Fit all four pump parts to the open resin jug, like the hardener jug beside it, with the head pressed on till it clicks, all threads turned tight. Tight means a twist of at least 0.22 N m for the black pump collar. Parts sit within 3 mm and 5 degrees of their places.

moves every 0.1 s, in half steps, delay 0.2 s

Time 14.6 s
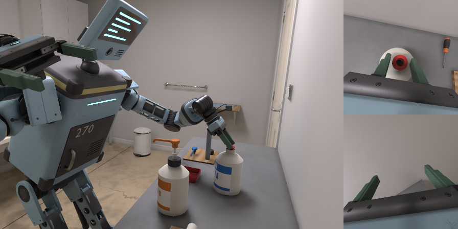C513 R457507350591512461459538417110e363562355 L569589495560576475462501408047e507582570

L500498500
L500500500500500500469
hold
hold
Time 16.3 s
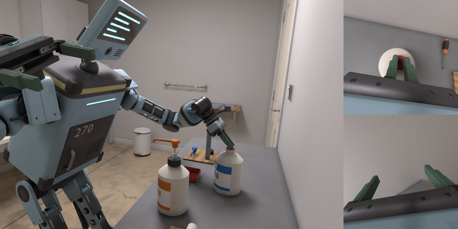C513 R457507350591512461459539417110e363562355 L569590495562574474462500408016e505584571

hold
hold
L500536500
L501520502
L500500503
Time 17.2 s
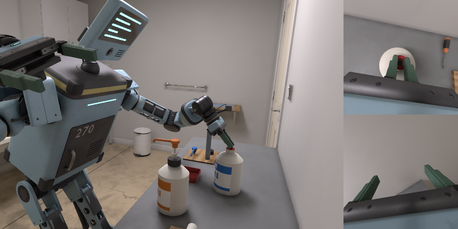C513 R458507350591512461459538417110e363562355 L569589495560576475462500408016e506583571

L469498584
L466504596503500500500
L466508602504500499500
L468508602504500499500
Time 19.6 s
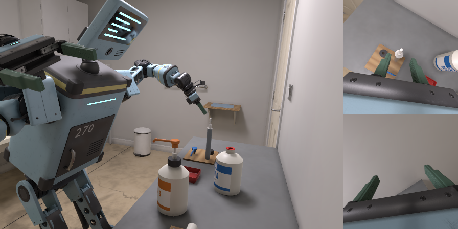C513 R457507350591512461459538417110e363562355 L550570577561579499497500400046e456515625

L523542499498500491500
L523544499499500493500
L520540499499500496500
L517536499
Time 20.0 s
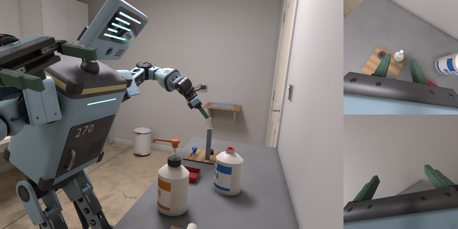C513 R457507350591512461459538417110e363562355 L554577577564577499498500400046e460519625

L517534499
L516528500
L511522501
L507516499
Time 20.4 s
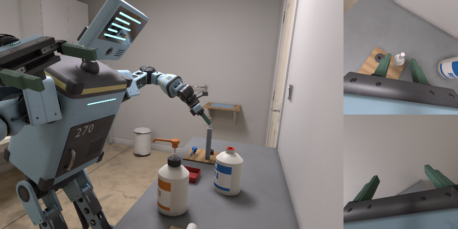C513 R457507350591512461459538417110e363562355 L558585577566575498498500400046e464525625

L504512499
hold
hold
hold
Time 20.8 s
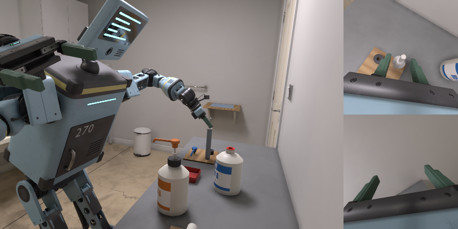C513 R457507350591512461459538417110e363562355 L560589577566575498498500400046e466528625

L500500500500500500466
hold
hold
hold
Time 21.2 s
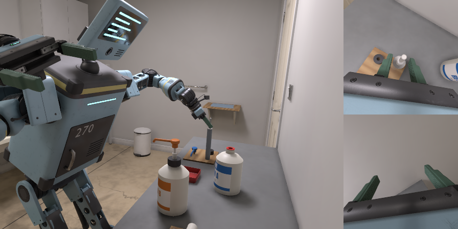C513 R457507350591512461459538417110e363562355 L560589577566575498498500400039e466528625

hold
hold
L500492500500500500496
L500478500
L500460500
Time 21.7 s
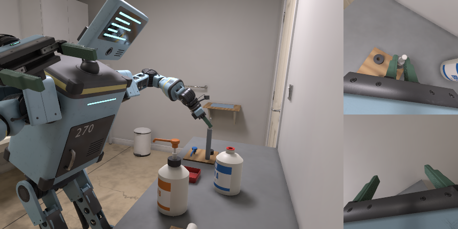C513 R457507350591512461459538417110e363562355 L560589577566575498498500400016e466528625

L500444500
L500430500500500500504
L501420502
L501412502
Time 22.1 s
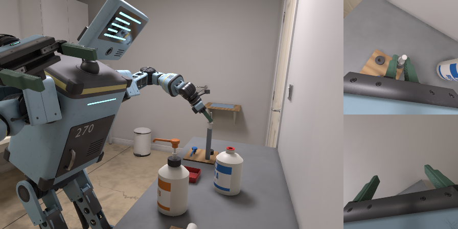C513 R457507350591512461459538417110e363562355 L560579577566575498498500400016e465525625

L502404499
L502400499
L501402502
L501418502
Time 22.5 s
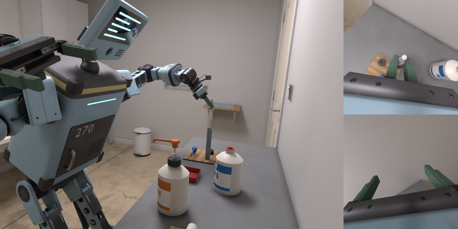C513 R457507350591512461459538417110e363562355 L560558577566575498498500400016e463522625

L500438500
L502454490502502499500
L505466478502506499500
L507478455500510500500
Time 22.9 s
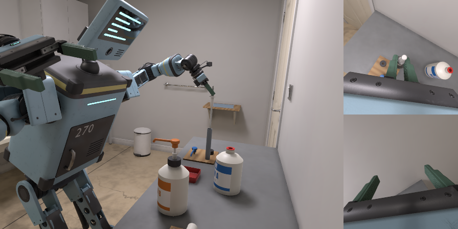C513 R457507350591512461459538417110e363562355 L560542577566575498497500400016e465521624

L509488430500512500500
L511498410500516500500
L510504397499518498500
L512504393497520500500
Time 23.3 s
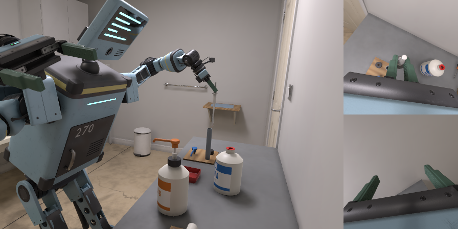C513 R457507350591512461459538417110e363562355 L561538567565575494491500400016e468512619

L511504392498522501500
L511500392500524500500
L512496393499526498500
L513490395499524498500
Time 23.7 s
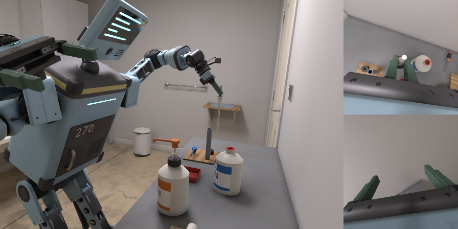C513 R457507350591512461459538417110e363562355 L564539541563576483474500403016e475500608

L511486394500522500500
L511484394500520500500
L512484396500520500500
L511490407500518500500e542504444
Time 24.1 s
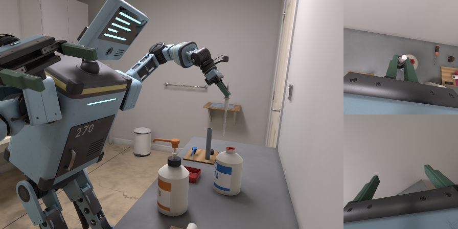C513 R457507350591512461459538417110e363562355 L566537517559576472457500410016e484492593

L509500424499514498500e542518460
L507510447499510498500e533520475
L503516469499508498500e522520489
L500516487e513516500
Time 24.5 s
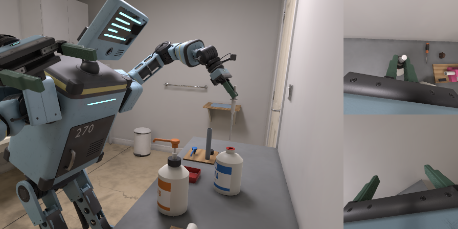C513 R457507350591512461459538417110e363562355 L569536497555576466447500415016e493491580

L499508498500502500500e505508503
hold
hold
hold
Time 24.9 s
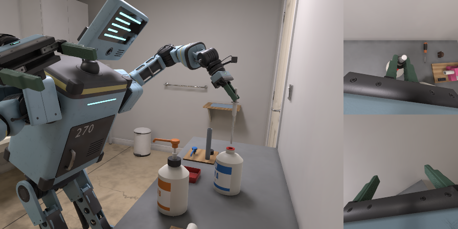C513 R457507350591512461459538417110e363562355 L569538495555576464444500417016e496494579

hold
L500512497
L498524494
L498540494
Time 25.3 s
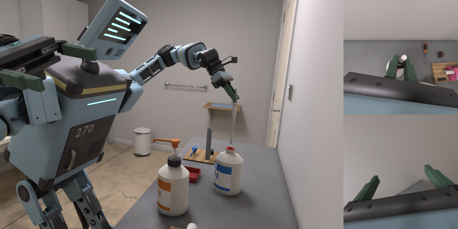C513 R457507350591512461459538417110e363562355 L569538495554576464444500417016e496495579

L500552497
L500570500
L498582501e521532506
L498588501e528546508
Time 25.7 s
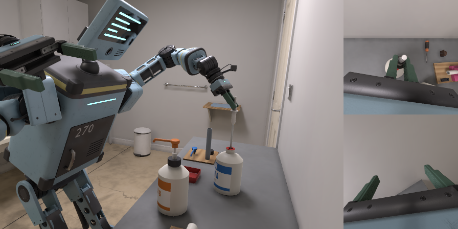C513 R457507350591512461459538417110e363562355 L568548494555576464444501417016e497496578

L500588500
L500576500
L499562498
L499556498
